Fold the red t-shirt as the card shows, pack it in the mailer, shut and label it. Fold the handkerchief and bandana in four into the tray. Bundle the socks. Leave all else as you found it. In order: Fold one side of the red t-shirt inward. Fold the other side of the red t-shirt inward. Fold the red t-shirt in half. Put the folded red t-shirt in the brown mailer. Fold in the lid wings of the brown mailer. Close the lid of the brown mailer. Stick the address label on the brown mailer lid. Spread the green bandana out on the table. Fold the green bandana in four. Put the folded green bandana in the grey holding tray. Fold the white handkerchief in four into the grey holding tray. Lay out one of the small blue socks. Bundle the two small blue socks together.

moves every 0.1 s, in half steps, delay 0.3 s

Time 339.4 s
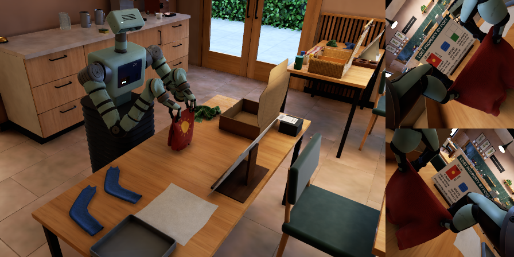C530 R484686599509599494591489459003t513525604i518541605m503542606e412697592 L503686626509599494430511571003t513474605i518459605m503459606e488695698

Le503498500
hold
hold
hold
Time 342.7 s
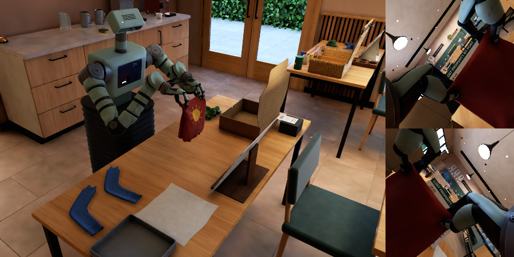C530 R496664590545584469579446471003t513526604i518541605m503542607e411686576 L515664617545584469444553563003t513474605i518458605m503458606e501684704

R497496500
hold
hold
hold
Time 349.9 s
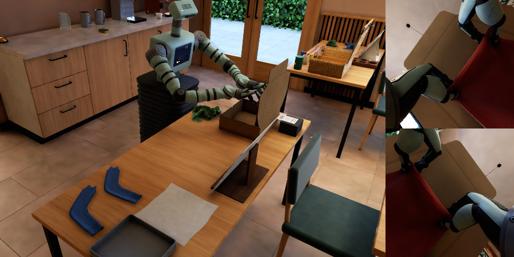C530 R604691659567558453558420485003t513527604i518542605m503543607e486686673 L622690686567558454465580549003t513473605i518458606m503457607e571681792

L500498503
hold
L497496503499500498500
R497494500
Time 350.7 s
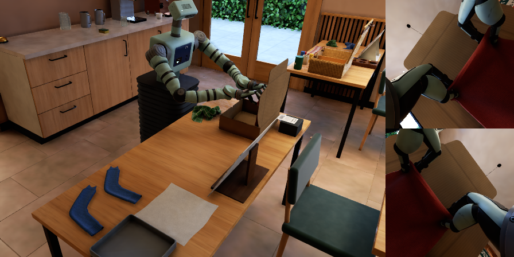C530 R603690659567558453558420485003t513527604i518542605m503543607e486686673 L622691686568557454465580549003t513473605i518458606m503457607e571682792

hold
hold
hold
hold
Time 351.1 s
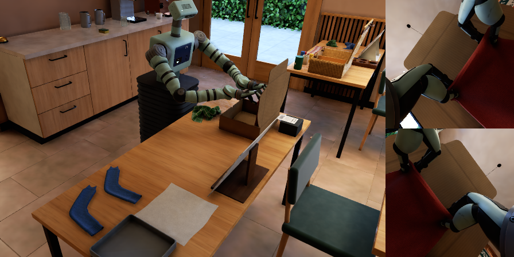C530 R603690659567558453558420485003t513527604i518542605m503543607e486686673 L622691686568557454465580549003t513473605i518458606m503457607e571682792

hold
hold
hold
hold
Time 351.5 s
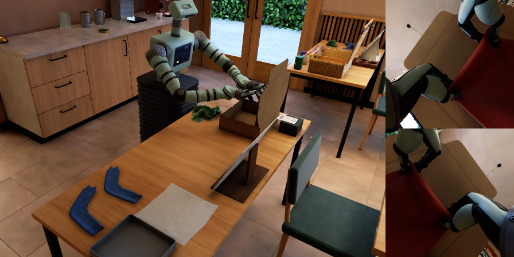C530 R603690659567558453558420485003t513527604i518542605m503543607e486686673 L622691686568557454465580549003t513473605i518458606m503457607e571682792

hold
hold
hold
hold
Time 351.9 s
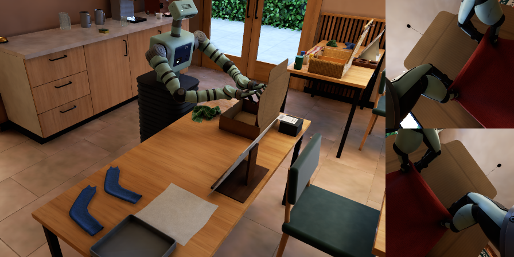C530 R603690659567558453558420485003t513527604i518542605m503543607e486686673 L622691686568557454465580549003t513473605i518458606m503457607e571682792

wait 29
R495500504499500498500 L495500504
R491506508497500497500 L492506507497500497500
R488512510498498494500 L489510509
R486514512498498494500 L486514512499500496500
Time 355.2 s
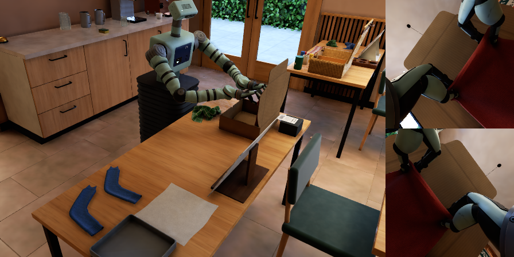C530 R603691659567557453558420485003t513527604i518542605m503543607e486686674 L622691686568557454465580549003t513473605i518458606m503457607e571682792

R482516513497500497500 L483518514
R479518513 L481518514
R478518514500500500500e486512502 L479518516
R478518517501500502500e486510499 L478516517
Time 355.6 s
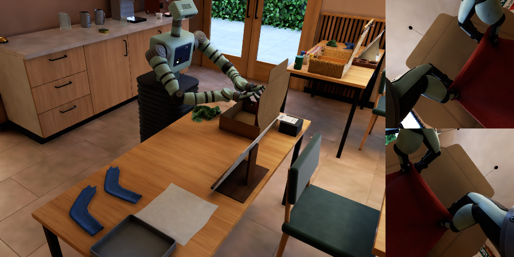C530 R601695661569554453556418487003t513527604i518542605m503543607e483690675 L619695688569555453467582548003t513473605i518458606m503457607e569686794

R479518516503500503500 L478518517501500502500
R479516516503500503500 L479518516503500503500
R478518514504500505500 L481518514504500505500
R478518514504500507500 L481516514505500509500
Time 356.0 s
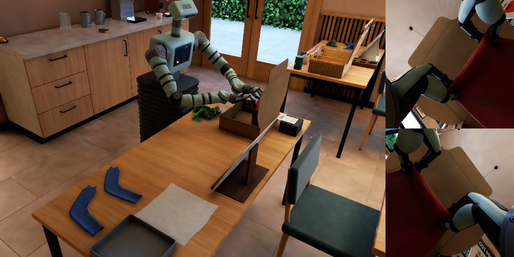C530 R596699664568556453557419486003t513527604i518542605m503543607e479693676 L615700692569556453467581548003t513473605i518458606m503457607e567690798

R479518513505500509500 L479516516506502510500
R481518511508500512500 L481518514508502512500
R482516513510500515500 L482520513509500513500e504498507
R482518513510500515500 L482518513510500515500
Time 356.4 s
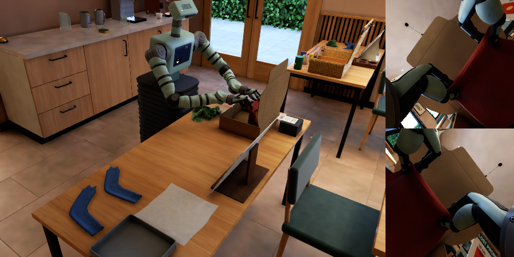C530 R591705668565562456562423483003t513527604i518542605m503543607e475696676 L610705695564563456462576552003t513473605i518458606m503458607e566692801

R482520513512500516500 L482518513512500516500i496526484
R482520513513500518500 L482518513513500518500
R484516512513500518500 L485516510513500518500
R487514509511500519500e505488488 L487514509513500518500
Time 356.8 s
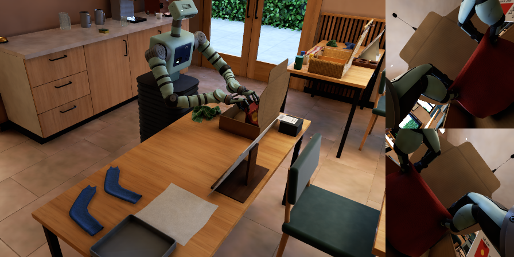C530 R588710670557572461570432477003t513527604i518542605m503543607e473696675 L606710698557572460454568557003t513473605i518458605m503458607e566692803

R490510506510500515500 L491510508510500515500
R493506504506500510500 L492506507508500512500
R495500504
R497498503501500502500
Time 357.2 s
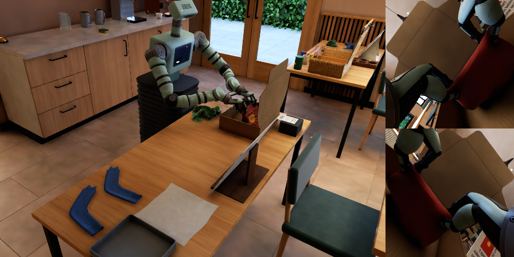C530 R584714672548582467578444472003t513526604i518541605m503542606e473695674 L603714700547582467446556563003t513473605i518458605m503458607e567692804

hold
L498498501
hold
hold
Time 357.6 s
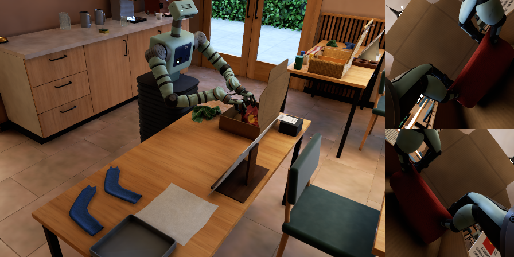C530 R584715673546583469579446471003t513526604i518541605m503542606e473695674 L603715700545584469444553564003t513473605i518458605m503458607e567692804

R498496501501500502500
R494498502502500506500 L495498504504500505500
R493502504505498509500 L493502504508500509500
R490506506509498513500 L490508506509500513500
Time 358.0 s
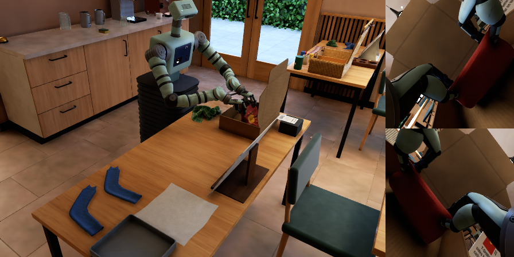C530 R584715673545584469579446470003t513526604i518541605m503542606e474695674 L603715700545584469444553564003t513473605i518458605m503458607e567692804

R487510506513500518500 L489512509511500519500
R485512507517502522500 L488514510516500521500
R485514510517500525500 L485514510517500522500e509486489
R485516510517500525500 L484514512515500524500
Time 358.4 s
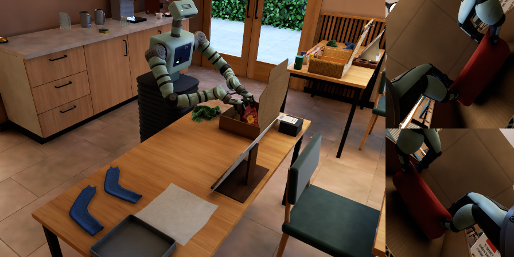C530 R582717674537590475584457468003t513526605i518541605m503542606e474693673 L601717701536590475439543567003t513473605i518458605m503458607e567691803

R485516510517500525500 L484516512515500524500
R485516510517500525500 L485518510518500524500
R485518510515500524500 L488518510518500524500
R487518509516500521500 L488516510517500522500
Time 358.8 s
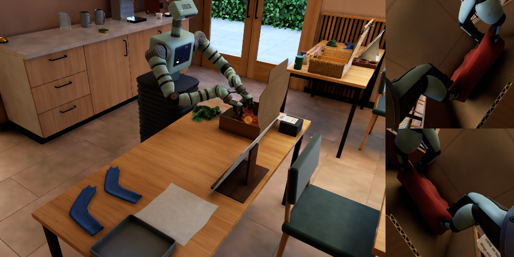C530 R578722677516598489591481463003t513526605i518541605m503541606e477692672 L596723704517598488433520572002t513474605i518459605m503458606e568689801

R487518506516500521500e517486498 L487518509516500521500
R488516508513500521500 L487518509513500518500
R488516508510500518500 L491516508512500516500
R491512505508500512500 L492512507509500513500
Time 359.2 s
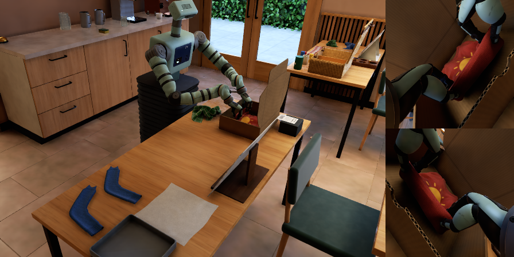C530 R575727679502600499592498462003t513526605i518541605m503541606e480690673 L594727706502600499431502573002t513474605i518459605m503459606e569688798

R495508504507500508500 L494506505505500509500
R497502503
R496498501 L498498501
Li496525485
